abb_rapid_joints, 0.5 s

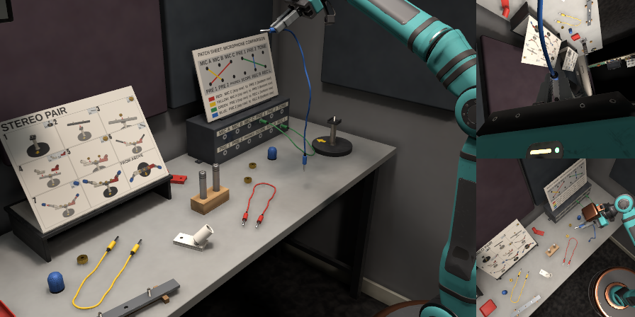R joints 61 -1 69 53 93 -66, 494 -414 549, 78 24 -58, -29 96 0, 13. Base. Camera 738 858 790, -9 -89 -45, -99 11 0
MoveAbsJ [61.0,-0.6,68.7,52.8,93.2,-65.7], vmax, fine, tool0;
g_MoveTo 12.7;
Set_base [0.0,0.0,0.0];

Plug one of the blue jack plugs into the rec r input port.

MoveAbsJ [62.5,-3.3,82.5,54.0,93.8,-79.4], vmax, fine, tool0;
g_MoveTo 0.0;
